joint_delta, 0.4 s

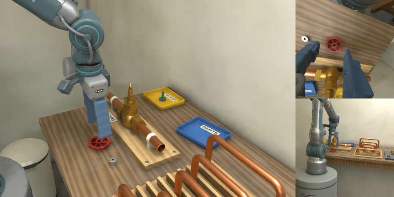R joints 10 -4 133 10 50 -15, 363 -26 60, 4 12 -99, 1 99 12, 67. Torso joints 38. Camera 164 -662 458, 44 77 -46, 87 -49 0

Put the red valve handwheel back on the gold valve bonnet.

R502523502505495484500
